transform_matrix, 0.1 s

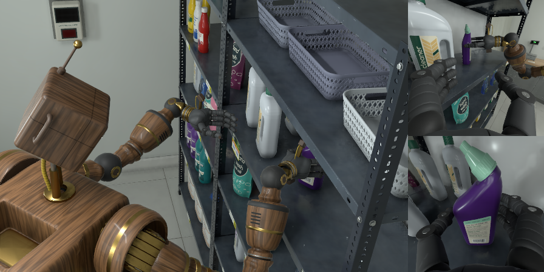R 722 -440 122, 97 -16 -18, -17 -99 0, 80, tips 0 -49 146, 23 49 147, 0 49 147, -23 48 147. L 707 -121 118, -9 -100 0, -100 9 0, 73, tips 0 46 145, 23 -44 146, 0 -44 146, -23 -44 146. Camera -641 -838 1094, 72 43 -55, 53 -85 3
right matrix: 0.176 -0.165 0.970 0.722 -0.034 -0.986 -0.162 -0.440 0.984 -0.004 -0.179 0.122; gripper: 0.080; thumb: 0.000 -0.049 0.146; index: 0.023 0.049 0.147; middle: 0.000 0.049 0.147; ring: -0.023 0.048 0.147
left matrix: -0.002 -0.996 -0.086 0.707 0.000 0.086 -0.996 -0.121 1.000 -0.002 0.000 0.118; gripper: 0.073; thumb: 0.000 0.046 0.145; index: 0.023 -0.044 0.146; middle: 0.000 -0.044 0.146; ring: -0.023 -0.044 0.146

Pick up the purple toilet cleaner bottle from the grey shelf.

right matrix: 0.173 -0.157 0.972 0.718 -0.025 -0.988 -0.155 -0.419 0.985 0.003 -0.174 0.140; gripper: 0.065; thumb: 0.000 -0.029 0.143; index: 0.023 0.037 0.147; middle: 0.000 0.036 0.146; ring: -0.023 0.036 0.146
left matrix: -0.002 -0.996 -0.086 0.707 0.001 0.086 -0.996 -0.120 1.000 -0.002 0.000 0.118; index: 0.023 -0.044 0.147; middle: 0.000 -0.044 0.147; ring: -0.023 -0.044 0.147
